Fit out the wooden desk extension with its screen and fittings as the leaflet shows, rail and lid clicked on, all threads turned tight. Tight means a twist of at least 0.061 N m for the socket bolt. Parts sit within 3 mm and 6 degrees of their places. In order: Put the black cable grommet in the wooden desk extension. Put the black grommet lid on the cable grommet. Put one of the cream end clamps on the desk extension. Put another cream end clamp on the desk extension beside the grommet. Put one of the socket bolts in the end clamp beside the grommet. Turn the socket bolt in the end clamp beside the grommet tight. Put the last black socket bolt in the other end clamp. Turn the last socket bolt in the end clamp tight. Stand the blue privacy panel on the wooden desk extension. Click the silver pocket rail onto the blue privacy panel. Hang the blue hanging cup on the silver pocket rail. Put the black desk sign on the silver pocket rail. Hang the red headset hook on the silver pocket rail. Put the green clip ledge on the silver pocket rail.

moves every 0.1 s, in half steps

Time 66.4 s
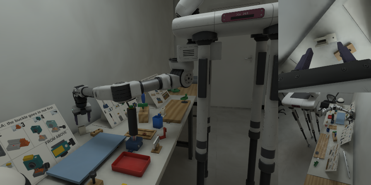C513 R399606525488597522586499552068e475543453

Re498486501
hold
hold
hold
R499504498
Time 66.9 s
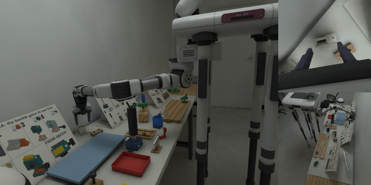C513 R399606525488597522586499552068e475541453

R490518500500498500500
R482532502
R482544505500498500500
R486548507
R488542508500498500500
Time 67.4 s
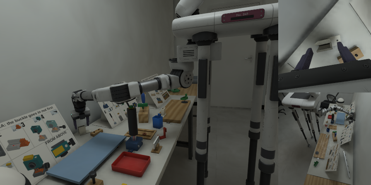C513 R395614526488597522585499553068e473546457

R494532506
R498518504
hold
hold
R500498500498500501460
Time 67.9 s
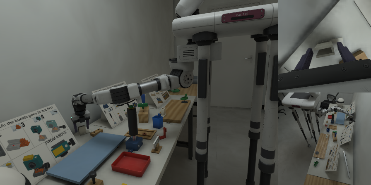C513 R394619527488597522584499554068e472548459

R500500500498500501460
R500500500500500500460
R500500500500500500460
R500500500500500500460
R500500500500500500490
R500500500500500500490
R500500500500500500490
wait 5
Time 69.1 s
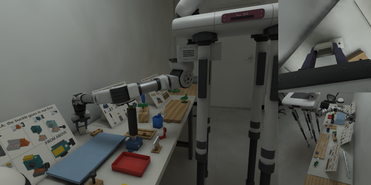C513 R394619527487597521584499554044e472548459

R502466499
R504432499
R524404503
R546394510
R564392512
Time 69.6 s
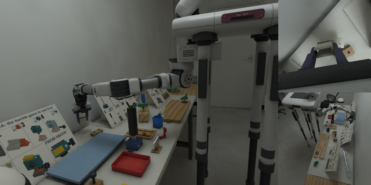C513 R399601528487597521584500554044e474538454

R576398516
R584402518
R587404521
R588406520
R588408520
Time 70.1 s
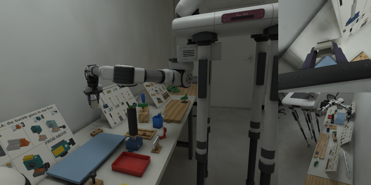C513 R422574533486597521584500553044e481521445

R589410522
R591410523
R594416528
R599422532
R603434542501498497500e501480509
